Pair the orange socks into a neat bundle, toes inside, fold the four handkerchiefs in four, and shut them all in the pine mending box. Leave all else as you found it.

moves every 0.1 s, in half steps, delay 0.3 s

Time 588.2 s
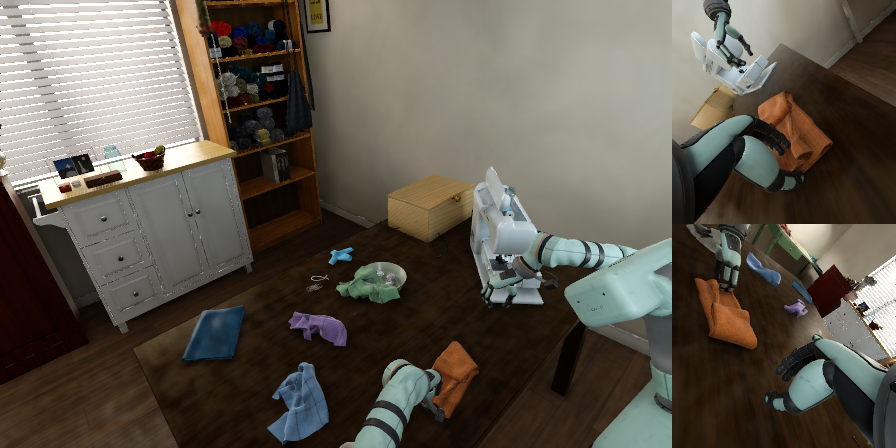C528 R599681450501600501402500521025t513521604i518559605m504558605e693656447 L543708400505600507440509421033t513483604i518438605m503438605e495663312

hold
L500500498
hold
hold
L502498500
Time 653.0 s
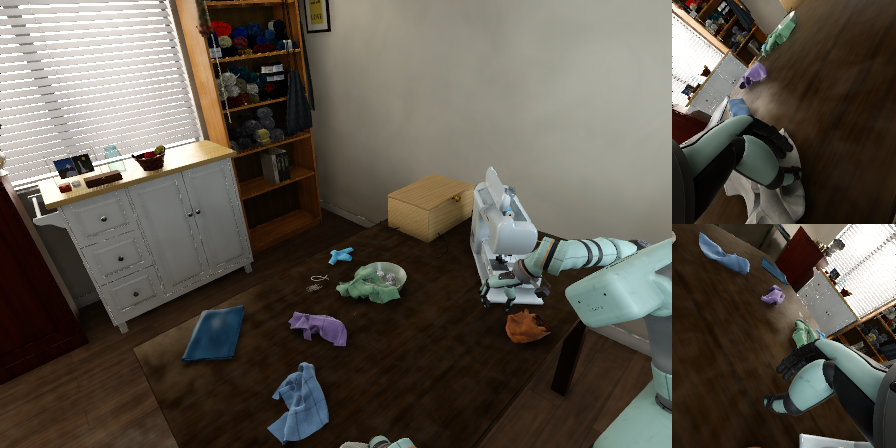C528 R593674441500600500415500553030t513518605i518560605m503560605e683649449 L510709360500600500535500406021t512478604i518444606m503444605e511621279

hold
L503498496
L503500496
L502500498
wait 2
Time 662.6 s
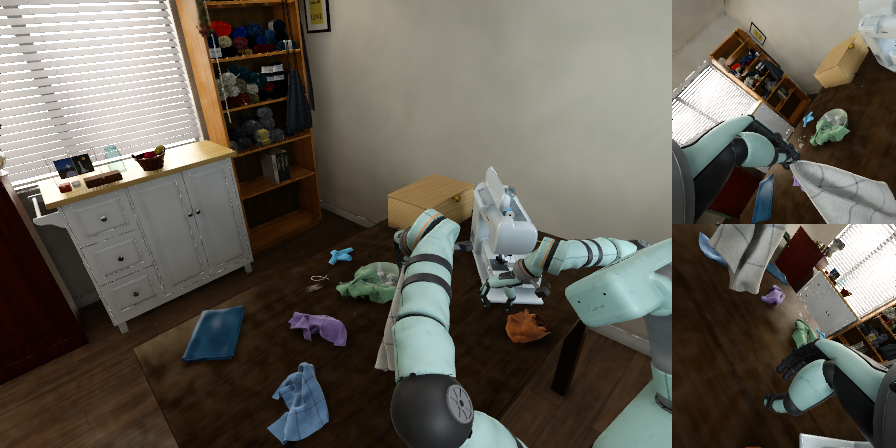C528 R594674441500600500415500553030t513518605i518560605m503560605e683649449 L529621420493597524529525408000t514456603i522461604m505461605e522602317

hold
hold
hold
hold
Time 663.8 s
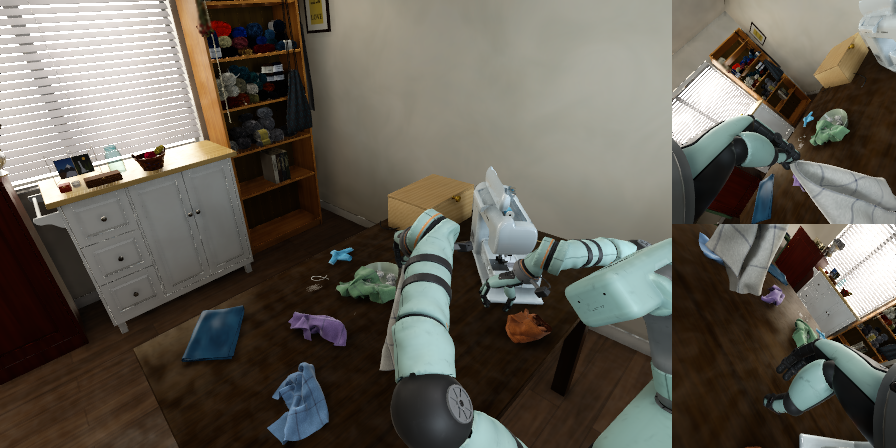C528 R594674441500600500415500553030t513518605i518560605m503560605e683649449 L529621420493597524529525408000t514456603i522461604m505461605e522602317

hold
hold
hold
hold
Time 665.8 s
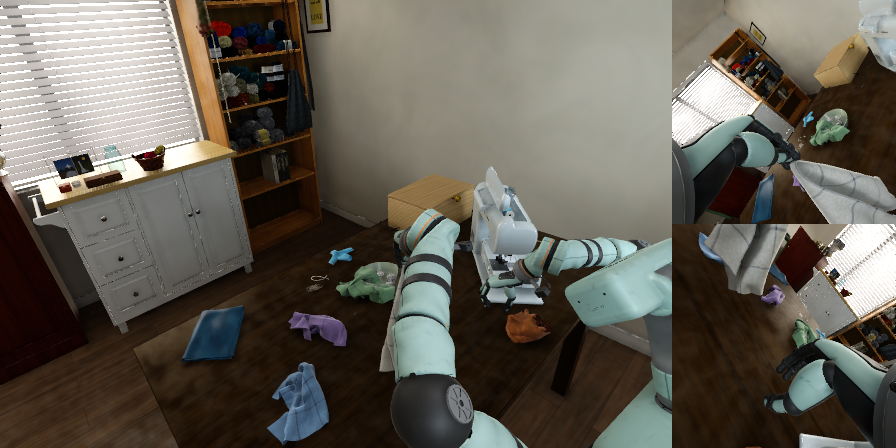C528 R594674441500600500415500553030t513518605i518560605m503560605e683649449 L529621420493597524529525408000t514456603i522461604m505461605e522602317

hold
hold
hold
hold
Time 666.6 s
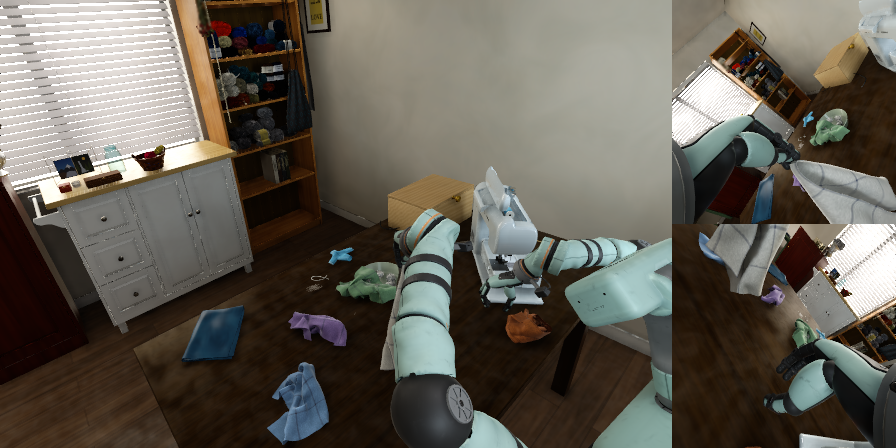C528 R594674441500600500415500553030t513518605i518560605m503560605e683649449 L529621420493597524529525408000t514456603i522461604m505461605e522602317

hold
hold
hold
hold
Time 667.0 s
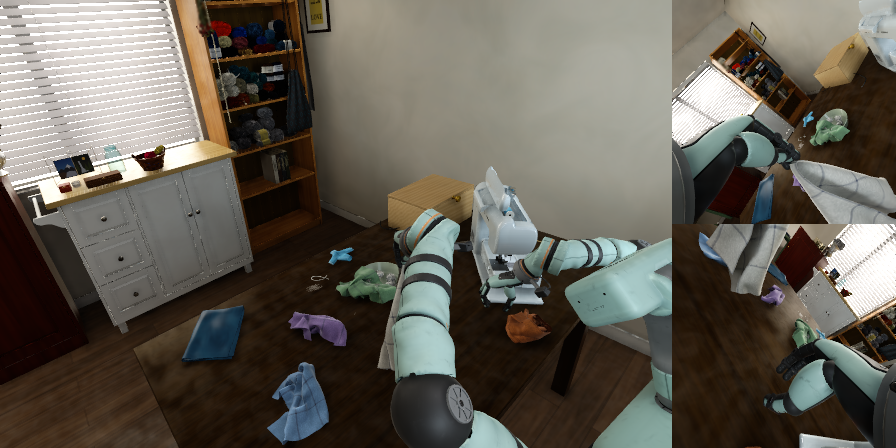C528 R594674441500600500415500553030t513518605i518560605m503560605e683649449 L529621420493597524529525408000t514456603i522461604m505461605e522602317

hold
hold
hold
hold
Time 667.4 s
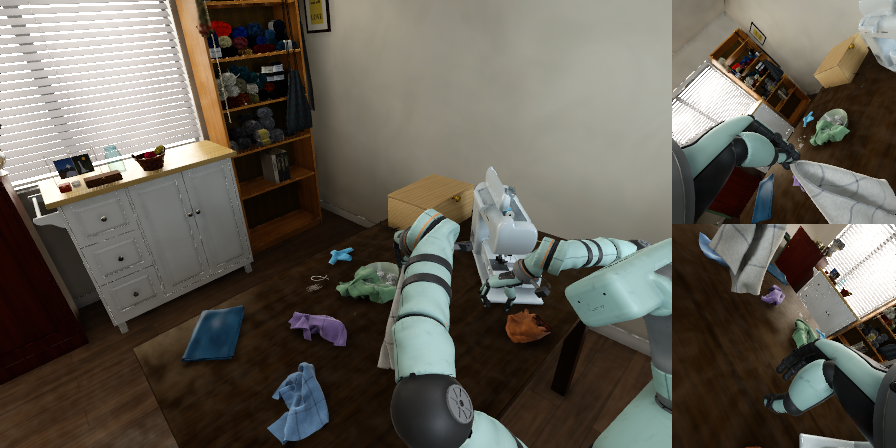C528 R594674441500600500415500553030t513518605i518560605m503560605e683649449 L529621420493597524529525408000t514456603i522461604m505461605e522602317

hold
hold
hold
hold
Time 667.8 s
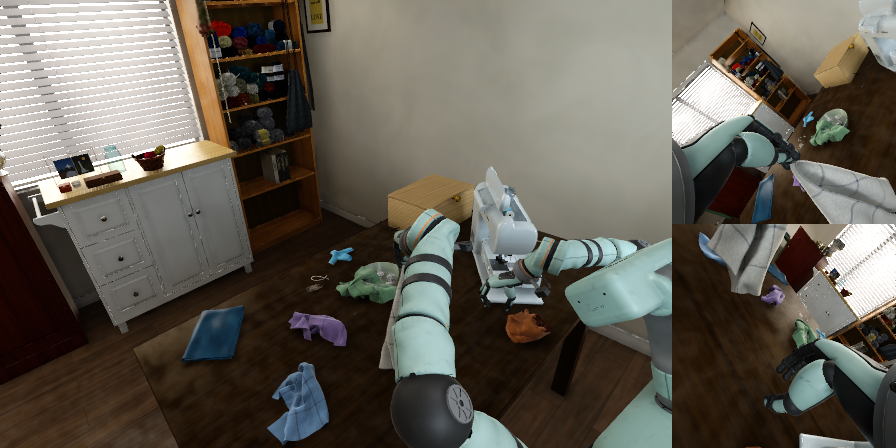C528 R594674441500600500415500553030t513518605i518560605m503560605e683649449 L529621420493597524529525408000t514456603i522461604m505461605e522602317

hold
hold
hold
hold
hold
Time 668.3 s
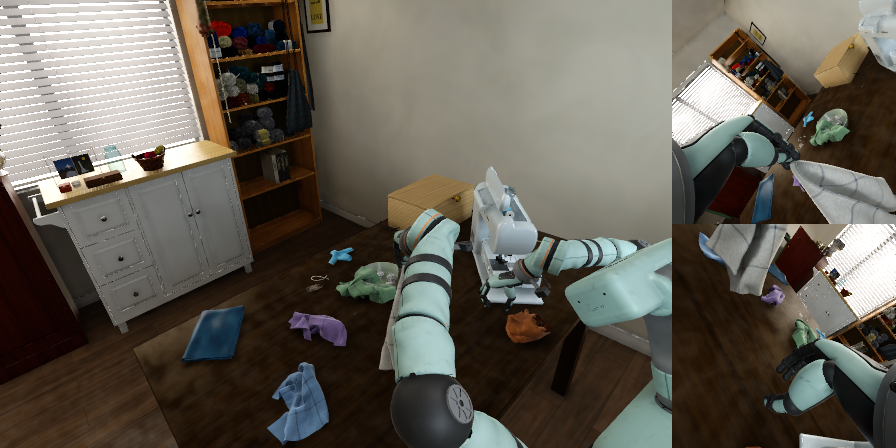C528 R594674441500600500415500553030t513518605i518560605m503560605e683649449 L529621420493597524529525408000t514456603i522461604m505461605e522602317

hold
hold
R489496494495502505500t500503500i500497500m500497500
R476496489488504508500t500505499i500498500m500498499
R468496488486506511500t500502500i500499500m500498500
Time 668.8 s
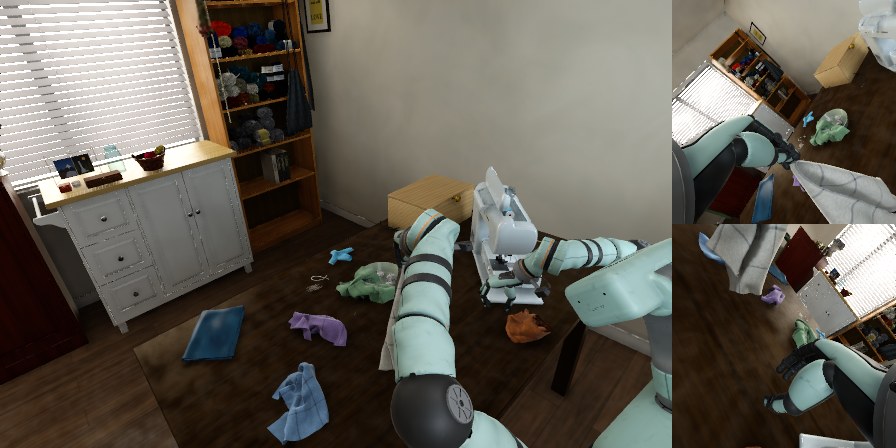C528 R594674441500600500415500553030t513518605i518560605m503560605e683649449 L529621420493597524529525408000t514456603i522461604m505461605e522602317

R466496487485506513500t500503500i500499500m500499500
R464496485485508513500t501508498i499495499m500497499
R460496484485508515500t500502500i500499500m500499500
R458496484482508517500t500498500
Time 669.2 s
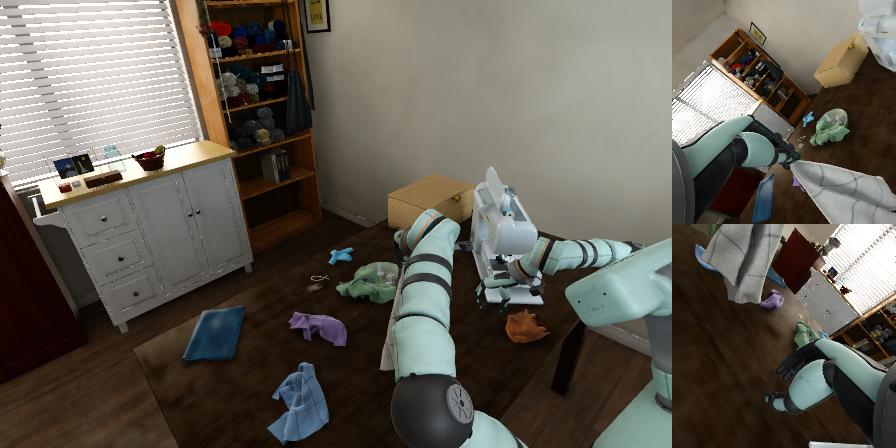C528 R589674439494600493417499556025t513521604i518559605m504558605e680650450 L529621420493597524529525408000t514456603i522461604m505461605e522602317

R458496484480508517500i500502501m500501501
R456496483480508517500
R454498483480508517500
R455498481482508517500
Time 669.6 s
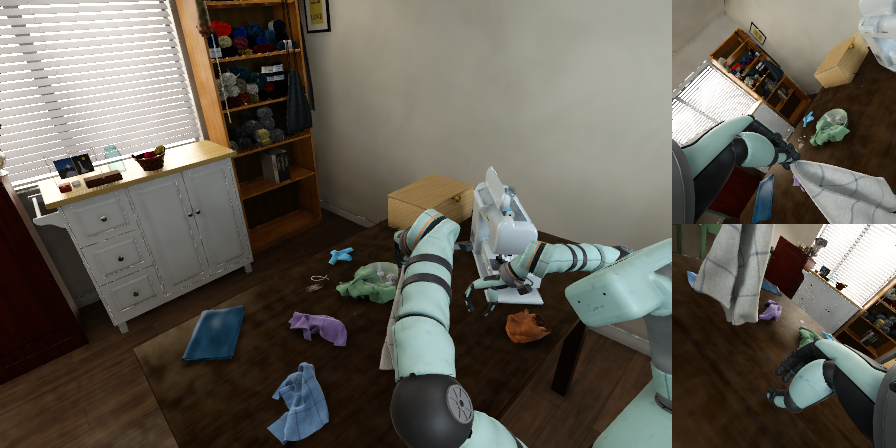C528 R579673436482597481421497561020t513524604i518557605m504557605e674654450 L529621420493597524529525408000t514456603i522461604m505461605e522602317

R455496481482508517500
R455496481480508519500
R456498483480510519500
R460498484482508517500
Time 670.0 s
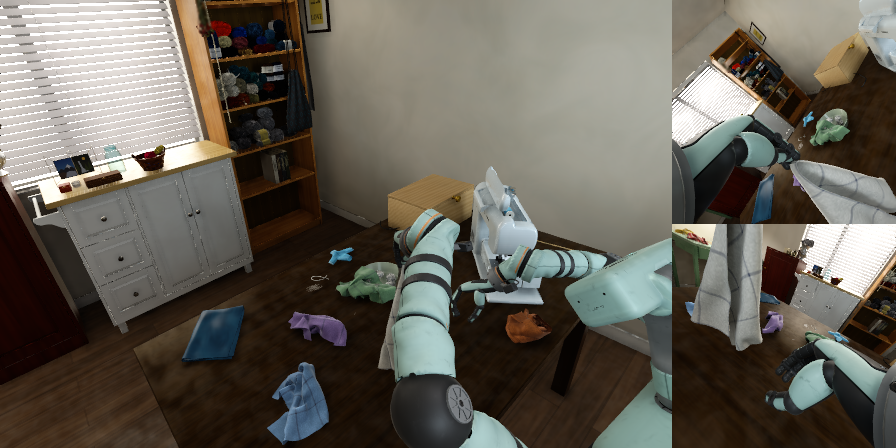C528 R568673432469590469425497566024t513521604i518558606m504557605e667659450 L529621420493597524529525408000t514456603i522461604m505461605e522602317

R462496485483508515500
R464496485485508513500
R466498485485506513500
R468498486485506513500
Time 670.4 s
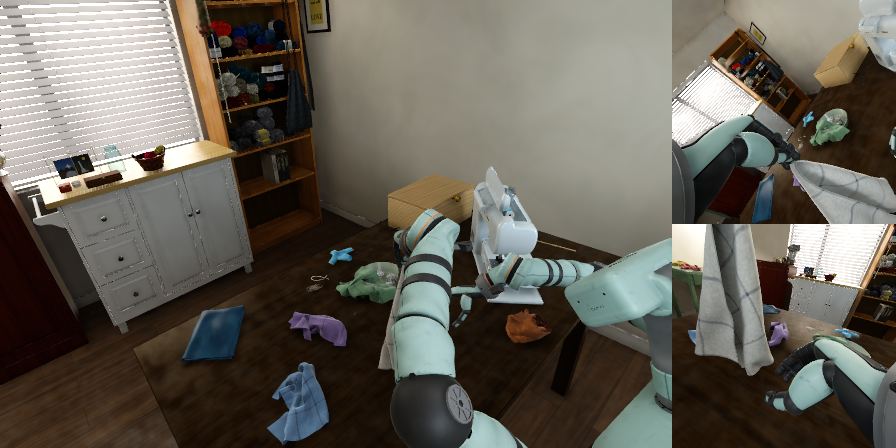C528 R558673428456580459430498571024t513521604i518558606m504557605e661665449 L529621420493597524529525408000t514456603i522461604m505461605e522602317

R474498489490506510500
R485498493495504507500
hold
hold
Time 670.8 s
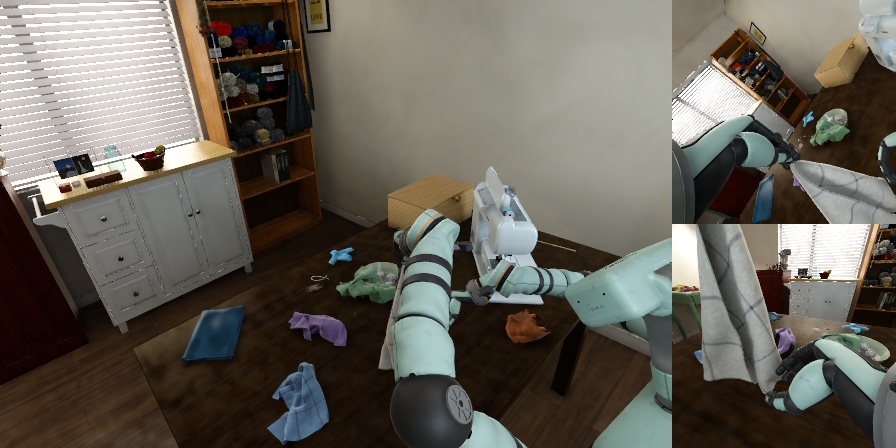C528 R549672425446570452433500575024t513521604i518558606m504557605e655671447 L529621420493597524529525408000t514456603i522461604m505461605e522602317

hold
hold
hold
hold
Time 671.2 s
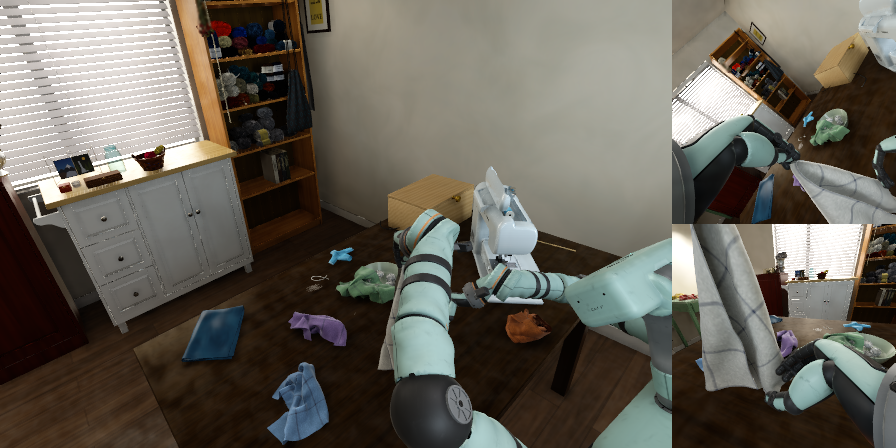C528 R547672425443567452435500576024t513521604i518558606m504557605e654672446 L529621420493597524529525408000t514456603i522461604m505461605e522602317

hold
hold
hold
hold
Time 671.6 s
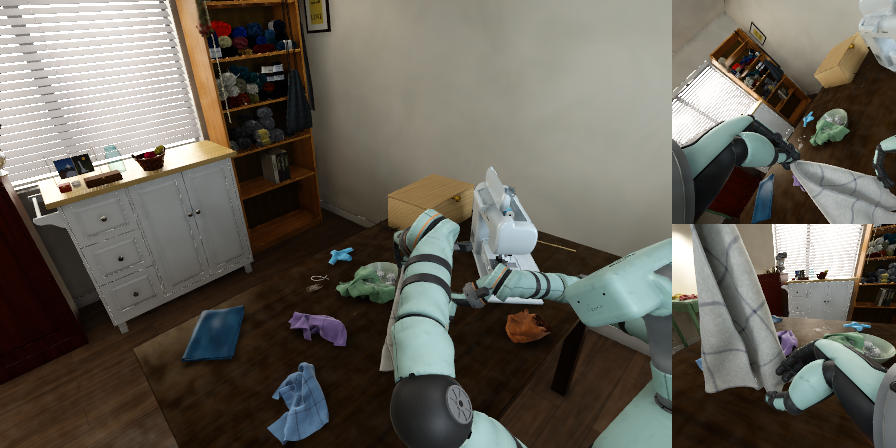C528 R547672425443567452435500576024t513521604i518558606m504557605e654672446 L529621420493597524529525408000t514456603i522461604m505461605e522602317

hold
hold
hold
hold
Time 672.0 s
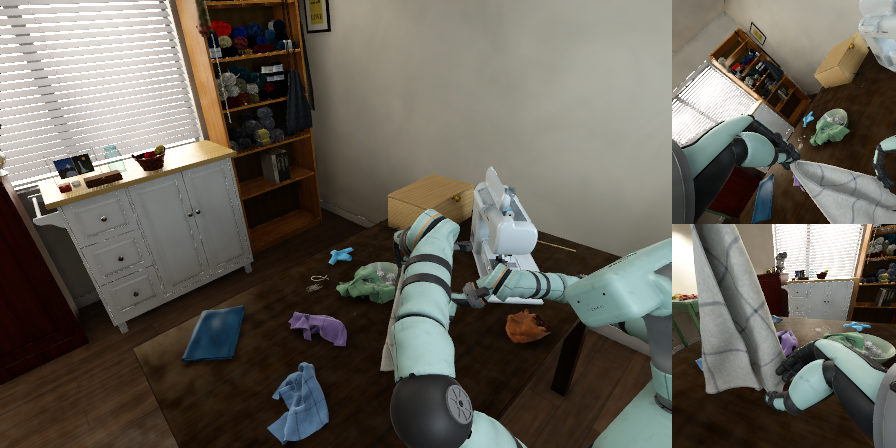C528 R547672425443567452435500576024t513521604i518558606m504557605e654672446 L529621420493597524529525408000t514456603i522461604m505461605e522602317

hold
hold
hold
hold
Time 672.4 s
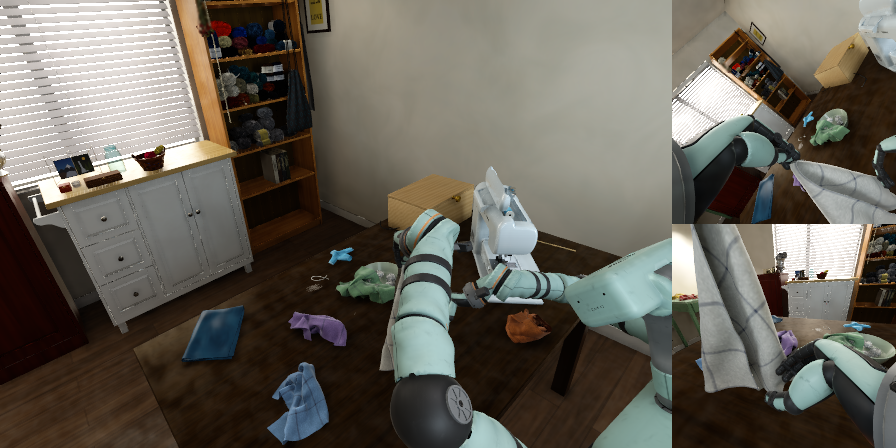C528 R547672425443567452435500576024t513521604i518558606m504557605e654672446 L529621420493597524529525408000t514456603i522461604m505461605e522602317

hold
hold
hold
hold
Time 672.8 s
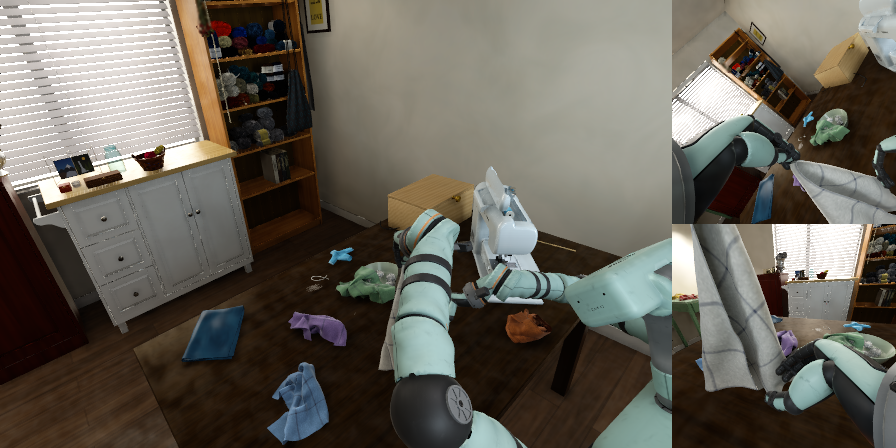C528 R547672425443567452435500576024t513521604i518558606m504557605e654672446 L529621420493597524529525408000t514456603i522461604m505461605e522602317

hold
R495500493
R488504488
R485506485
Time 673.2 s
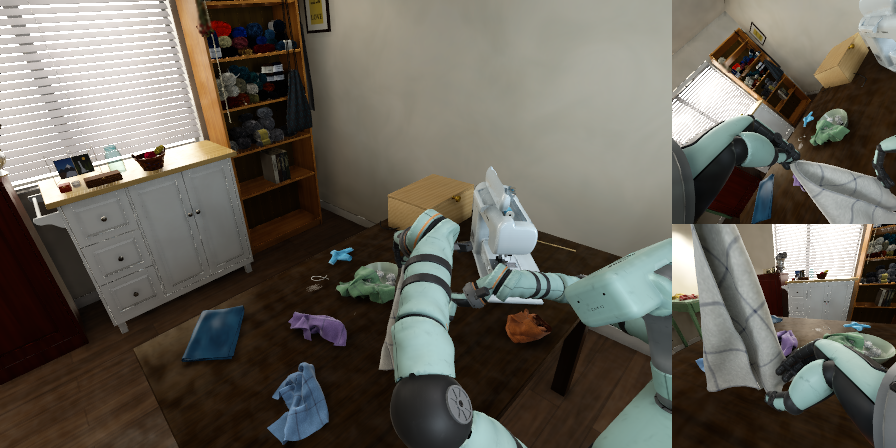C528 R547672425443567452435500576024t513521604i518558606m504557605e654672446 L529621420493597524529525408000t514456603i522461604m505461605e522602317

R483506484
R481508484
R481508482
R481508482
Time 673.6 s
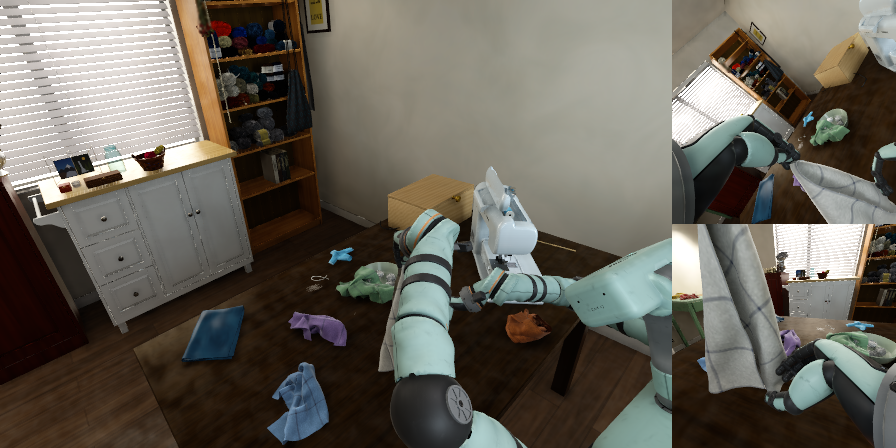C528 R544674422443567452435500576024t513521604i518558606m504557605e651673446 L529621420493597524529525408000t514456603i522461604m505461605e522602317

R483508484
R485506485
R488504488
R493500493
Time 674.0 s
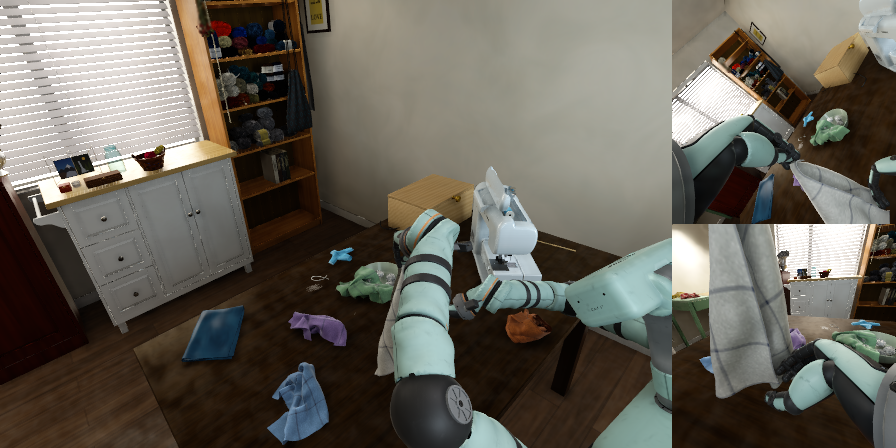C528 R539677419444567451435500576024t513521604i518558606m504557605e646675444 L529621420493597524529525408000t514456603i522461604m505461605e522602317

hold
hold
hold
hold
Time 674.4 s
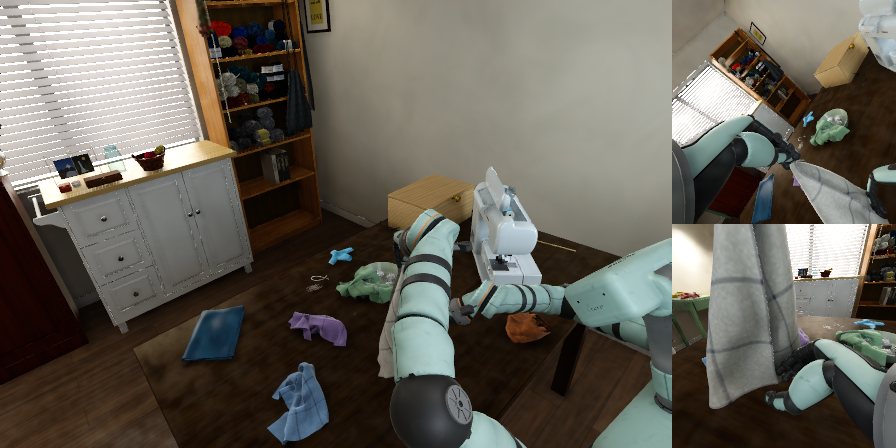C528 R537678417443567452435500576024t513521604i518558606m504557605e643676442 L529621420493597525529525408000t514456603i522461604m505461605e522602317

hold
L502496498
hold
hold
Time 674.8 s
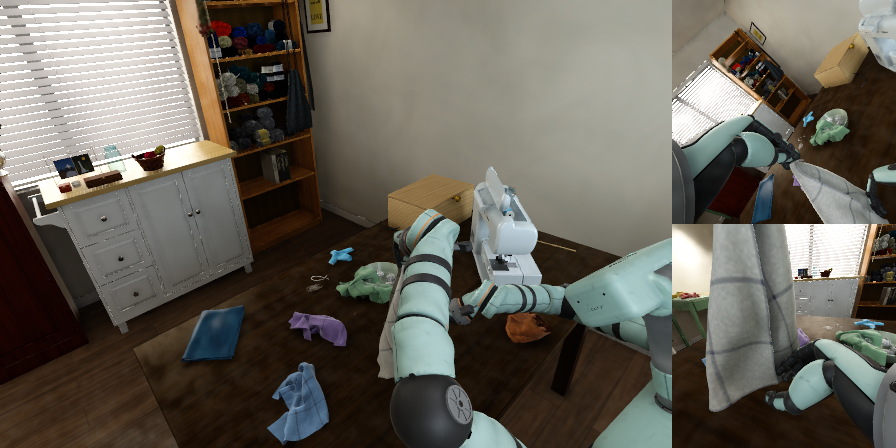C528 R537678417443567452435500576024t513521604i518558606m504557605e643676442 L529621420493597525529525408000t514456603i522461604m505461605e522602317

R502498498500502500500
R502498498500504500500
R502496498500506500500
R502496500500506500500
R502496500500506500500
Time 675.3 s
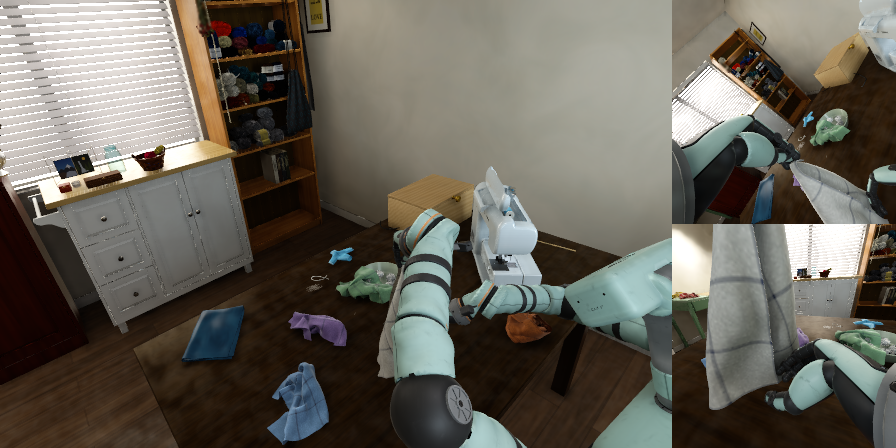C528 R537678417443567452436500577024t513521604i518558606m504557605e643676442 L529621420493597525529525408000t514456603i522461604m505461605e522602317

R502496498500508500500
R500496498500508500500
R500496498500508500500
R500496500500508500500
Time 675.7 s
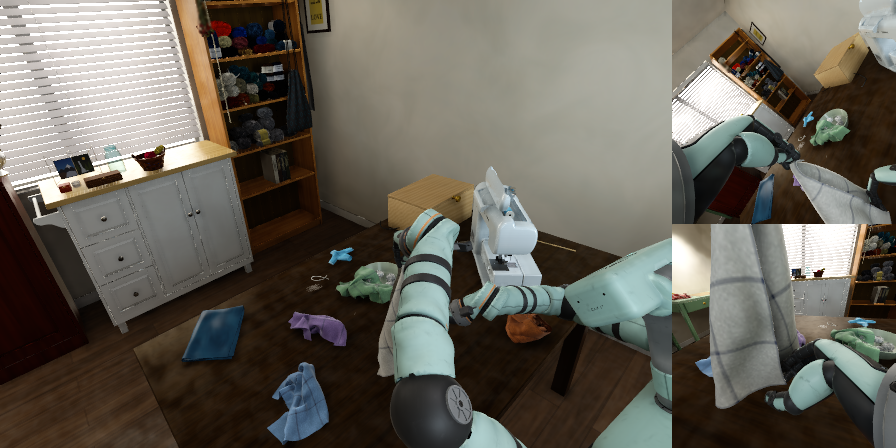C528 R537678417441567455439500580024t513521604i518558606m504557605e643676442 L529621420493597525529525408000t514456603i522461604m505461605e522602317

R500496500500508500500
R500496500502510500500
R500496498502510500500
R500496498500508500500
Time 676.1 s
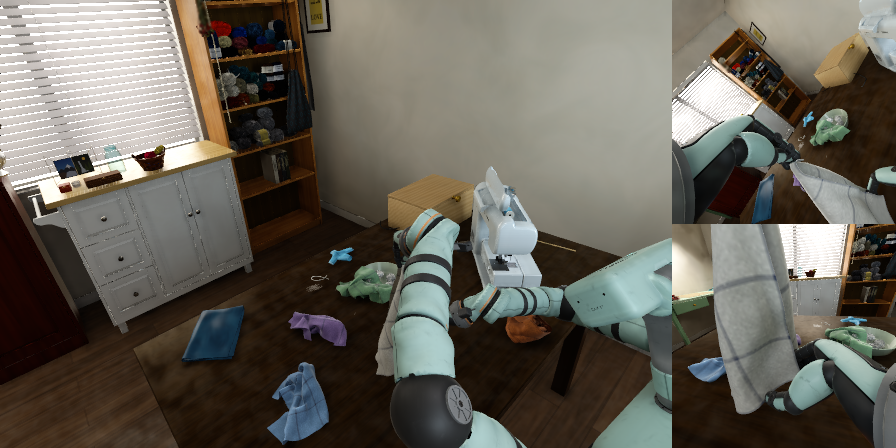C528 R536678418438567458445500583024t513521604i518558606m504557605e641676441 L529621420493597525529525408000t514456603i522461604m505461605e522602317

R498496500500508500500
R498498500500508500500
R498498498500508500500
R498496498500508500500
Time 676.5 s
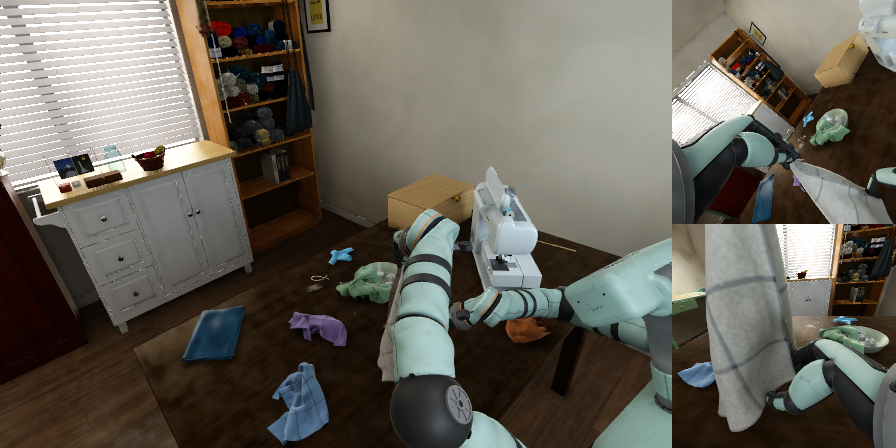C528 R536678418435567463450500587024t513521604i518558606m504557605e640676441 L529621420493597525529525408000t514456603i522461604m505461605e522602317

R498498498500508500500
R496500497500506500500
R494500497500504500500
R491502494
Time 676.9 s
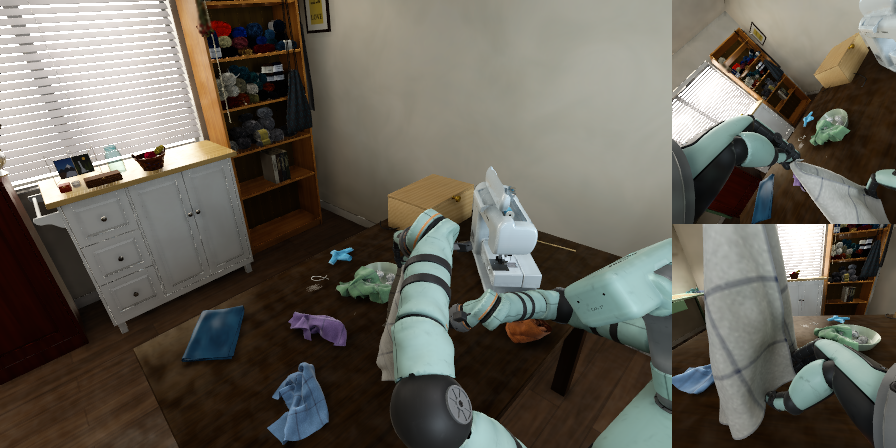C528 R534678418433567467456500590024t513521604i518558606m504557605e638676440 L529621420493597525529525408000t514456603i522461604m505461605e522602317

R487506491
R487508493
R489506494
R495502495
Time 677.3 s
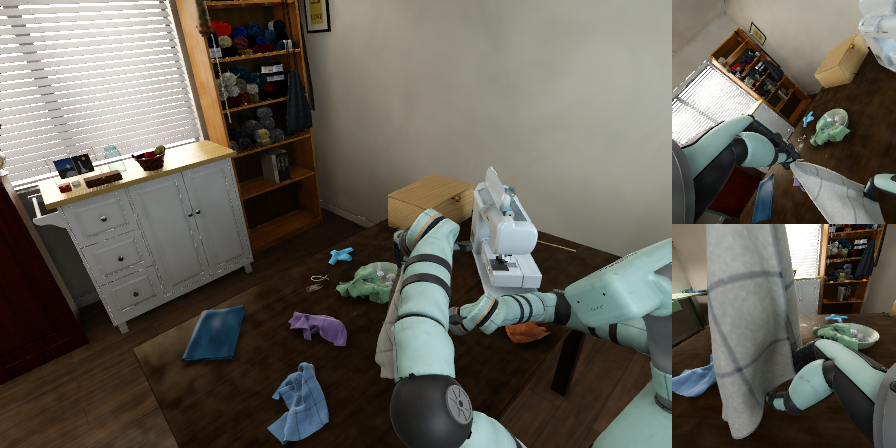C528 R532679417433567469458500591024t513521604i518558606m504557605e635677438 L529621420493597524529525408000t514456603i522461604m505461605e522602317

hold
R502498498
hold
hold
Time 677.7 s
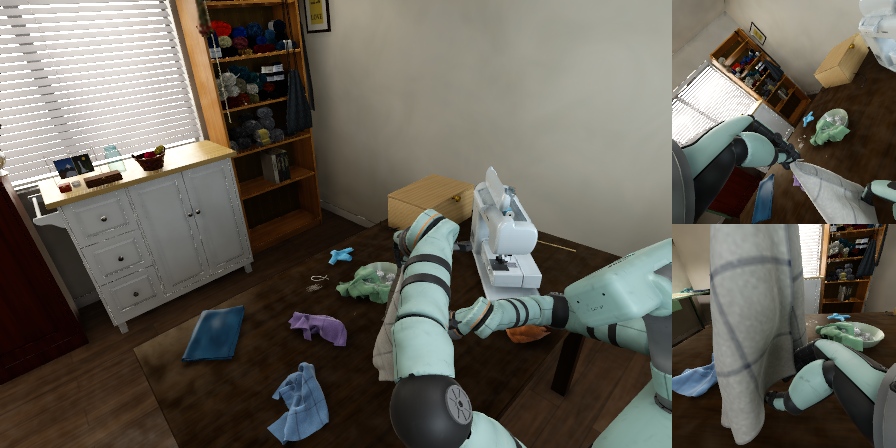C528 R530681416433567469458500591024t513521604i518558606m504557605e633678437 L529621420493597525529525408000t514456603i522461604m505461605e522602317

hold
hold
hold
hold
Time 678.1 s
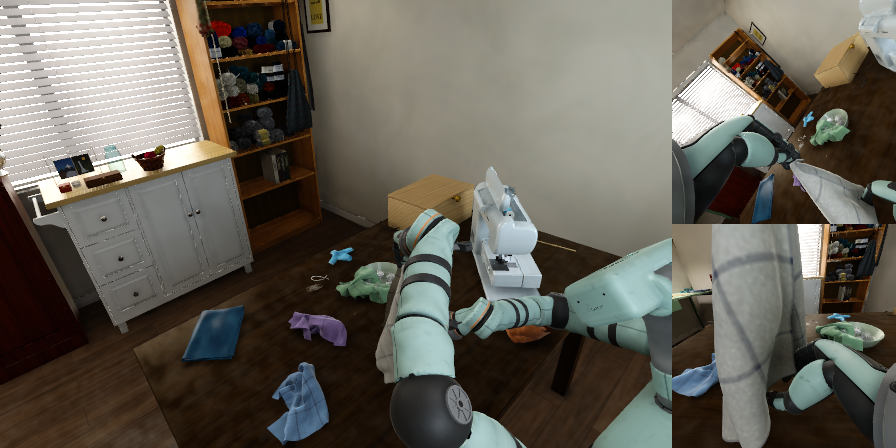C528 R530681416433567469458500591024t513521604i518558606m504557605e633678437 L529621420493597525529525408000t514456603i522461604m505461605e522602317

hold
hold
hold
hold
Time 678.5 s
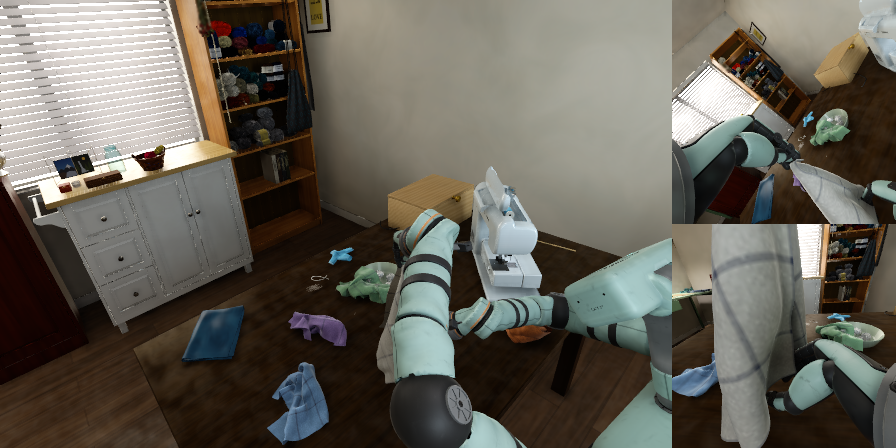C528 R530681416433567469458500591024t513521604i518558606m504557605e633678437 L529621420493597525529525408000t514456603i522461604m505461605e522602317

hold
hold
hold
hold
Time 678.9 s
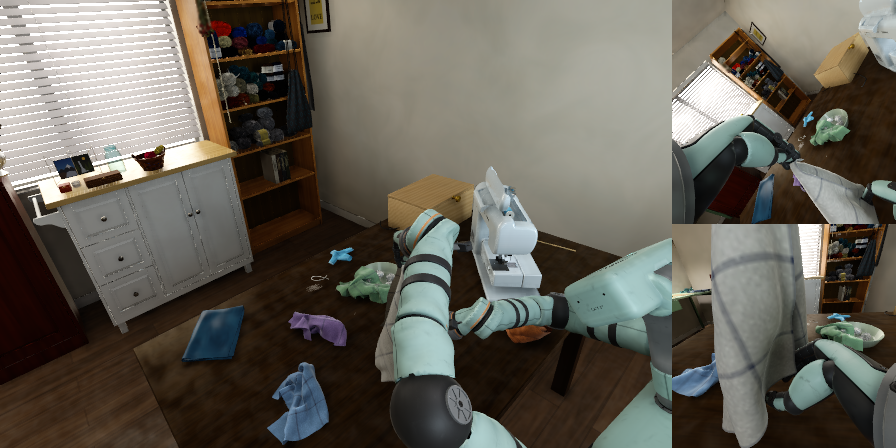C528 R530681416433567469458500591024t513521604i518558606m504557605e633678437 L529621420493597525529525408000t514456603i522461604m505461605e522602317

hold
hold
R502494500t500503501i500495500m500496500
R502492502t500504501i500494500m500495500
R502492502t500505500i500494500m500494500
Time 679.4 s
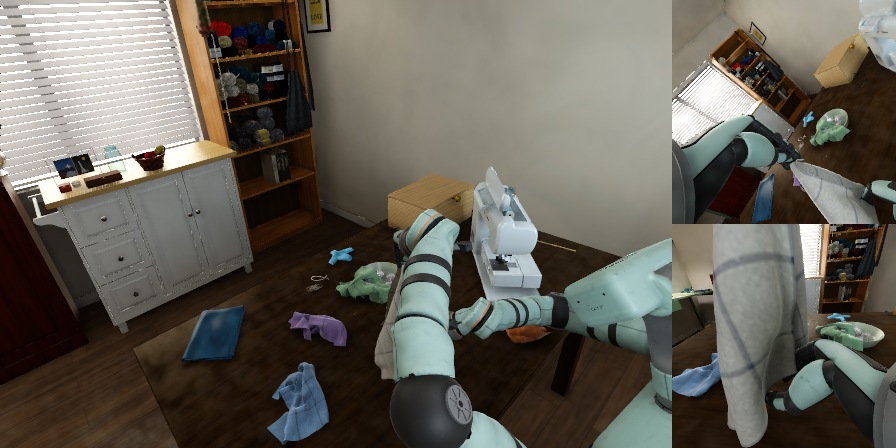C528 R530681416433567469458500591024t513521604i518558606m504557605e633678437 L529621420493597525529525408000t514456603i522461604m505461605e522602317

R502492500t500506500i500494500m500494500
R502492500t500506500i500494500m500494500
R502492502t500505500i500494500m500494500
Rt500506500i500493500m500494500
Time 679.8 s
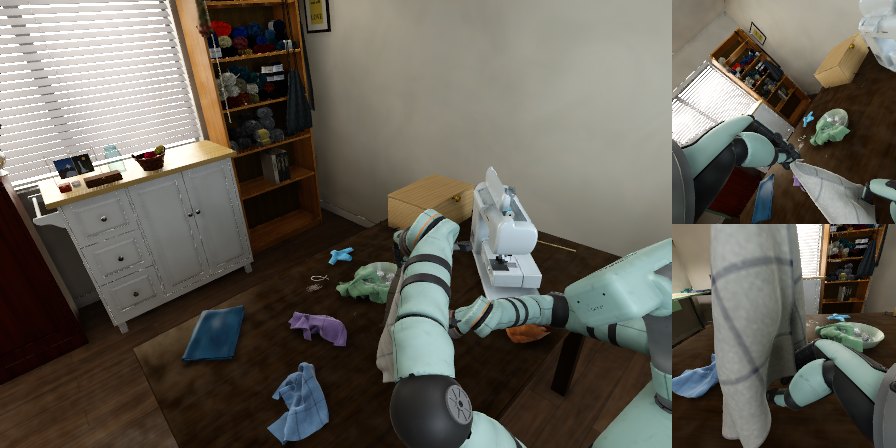C528 R530680417433567469458500591014t513525605i518552606m504552606e633677437 L529621420493597525529525408000t514456603i522461604m505461605e522602317

Rt500506499i500493499m500494499
Rt500506499i500493498m500494499
Rt500506500i500494498m500494500
hold
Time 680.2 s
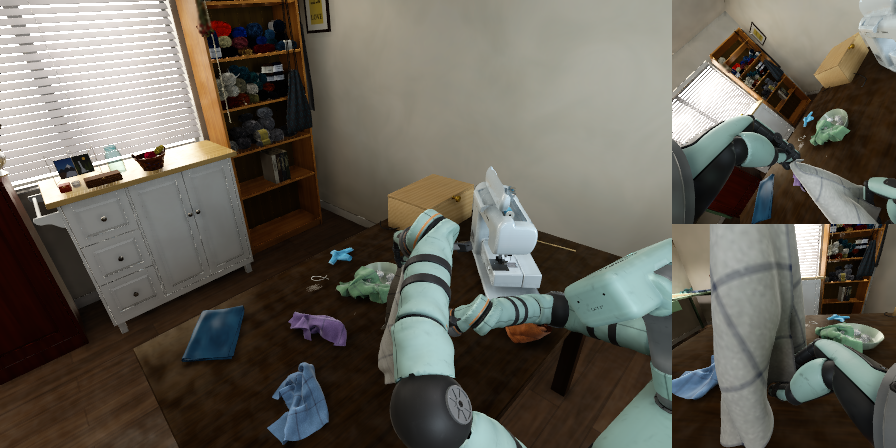C528 R530679417433567469458500591000t513532605i518545606m504545606e633677437 L529621420493597525529525408000t514456603i522461604m505461605e522602317

Rt500507500
Rt501507498i499497499m500498499
Rt501514495i499493497m500495497
Rt502519493i498489495m501494496
